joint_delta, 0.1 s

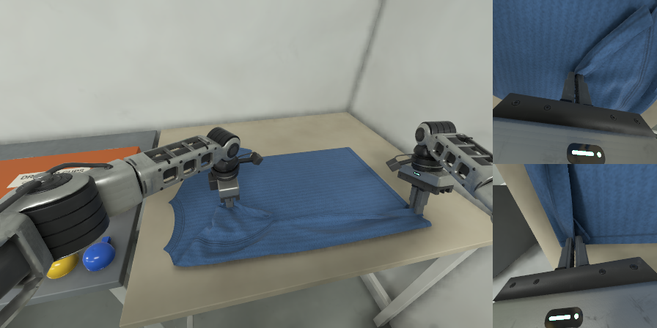R joints 49 52 -32 45 51 -106 -109, 410 -559 462, -31 0 -95, 95 -1 -31, 5. L joints 76 -7 -90 45 75 -76 -37, 540 -57 463, 10 -4 -99, -100 1 -10, 4. Torso joints 402. Base. Head -12 38. Camera 124 -18 922, 77 -16 -61, -21 -98 0

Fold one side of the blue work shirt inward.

R502499499497499501499501 L499501500499492514501502 B500500500 E500500
